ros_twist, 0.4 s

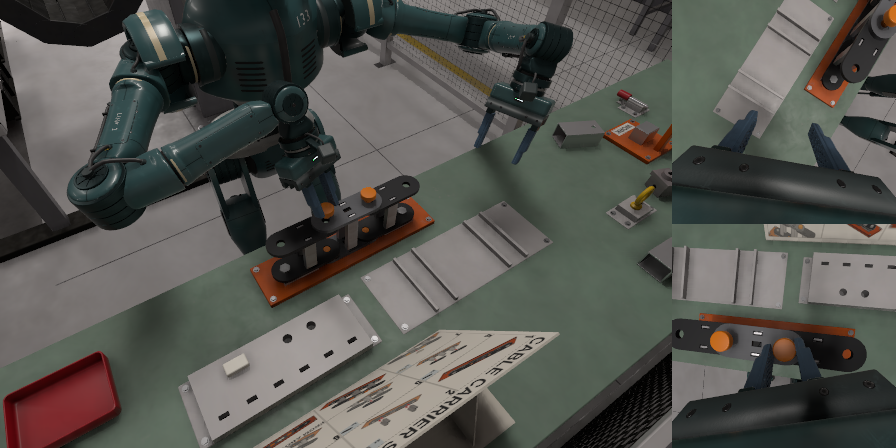R 396 -55 165, 36 12 -92, 32 -95 0, 30. L 466 313 188, 13 -36 -92, -94 -34 0, 72. Base. Camera 861 -312 746, -55 33 -77, 52 85 -1

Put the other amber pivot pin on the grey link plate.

right_twist: {linear: {x: -0.004, y: -0.002, z: -0.024}, angular: {x: 0.00, y: 0.00, z: 0.00}}
right_gripper: {position: 0.020}
left_twist: {linear: {x: 0.000, y: 0.000, z: 0.000}, angular: {x: 0.00, y: 0.00, z: 0.00}}
left_gripper: {position: 0.072}
cmd_vel: {linear: {x: 0.000, y: 0.000}, angular: {z: 0.000}}
